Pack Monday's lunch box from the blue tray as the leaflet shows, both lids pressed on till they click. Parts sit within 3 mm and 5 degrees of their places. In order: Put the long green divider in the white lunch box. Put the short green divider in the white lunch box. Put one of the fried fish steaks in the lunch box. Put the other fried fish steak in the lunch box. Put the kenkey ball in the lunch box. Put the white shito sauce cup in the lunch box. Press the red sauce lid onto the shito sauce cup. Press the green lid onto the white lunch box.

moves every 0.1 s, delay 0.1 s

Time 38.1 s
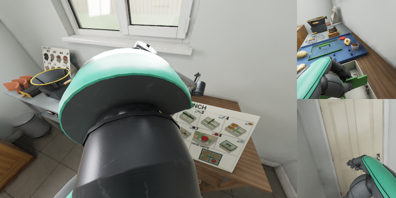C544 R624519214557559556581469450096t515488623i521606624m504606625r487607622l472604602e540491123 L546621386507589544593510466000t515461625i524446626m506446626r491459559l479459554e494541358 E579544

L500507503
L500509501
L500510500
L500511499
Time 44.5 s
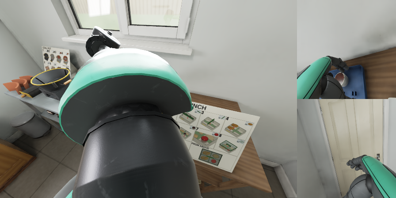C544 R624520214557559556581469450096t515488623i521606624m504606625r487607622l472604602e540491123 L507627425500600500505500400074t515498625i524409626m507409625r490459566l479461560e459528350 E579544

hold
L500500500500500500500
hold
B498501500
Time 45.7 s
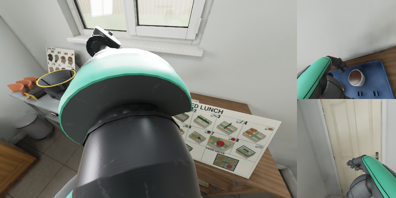C544 R624519214557559556581469450096t515488623i521606624m504606625r487607622l472604602e541491123 L506627425500600500504500400074t515498625i524409626m507409625r490459566l479461560e460528350 E579544

B460523500
B464521500
B469518500
B477514500
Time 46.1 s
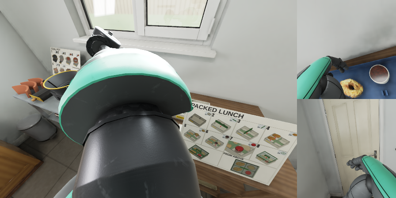C544 R624519214558559556581469450096t515488623i521606624m504606625r487607622l472604602e541491123 L507627425500600500504500400074t515498625i524409626m507409625r490459566l479461560e460528350 E579544

B485508499
hold
hold
hold
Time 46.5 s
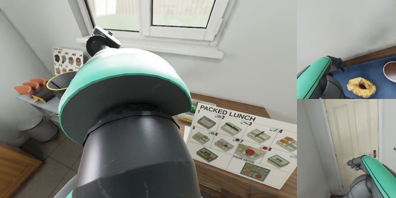C544 R624519214558559556581469450096t515488623i521606624m504606625r487607622l472604602e542491123 L507628425500600500504500400074t515498625i524409626m507409625r490459566l479461560e461528350 E579544

hold
hold
hold
hold
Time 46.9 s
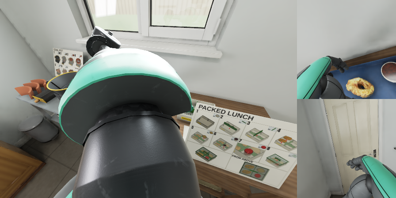C544 R624520214557559556581470450096t515488623i521606624m504606625r487607622l472604602e540491123 L506627425500600500504500400074t515498625i524409626m507409625r490459566l479461560e459528351 E579544

hold
hold
E498501
E480503
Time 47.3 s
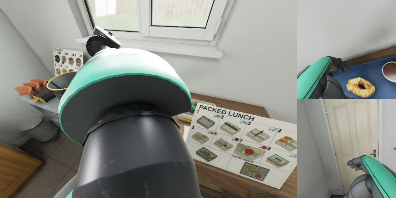C544 R624519214558559556581469450096t515488623i521606624m504606625r487607622l472604602e541491123 L506627425500600500504500400074t515498625i524409626m507409625r490459566l479461560e460528351 E579544

E449506
E413509
E387511
E378512
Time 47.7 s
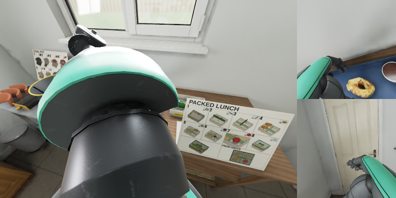C545 R625519233548559564587469462096t515488623i521606624m504606625r487607622l472604602e556491130 L477627424500600500519500402074t515498625i524409626m507409625r490459566l479461560e442527343 E570545

E390511
E421508
hold
hold
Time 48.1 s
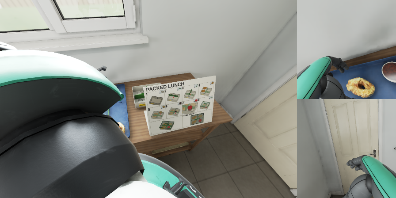C548 R611518288515559579595469505096t515488623i521606624m504606625r487607622l472604602e595490166 L394626394500600500560500420074t515498625i524409626m507409625r490459566l479461560e398527306 E544548

hold
hold
hold
hold
hold
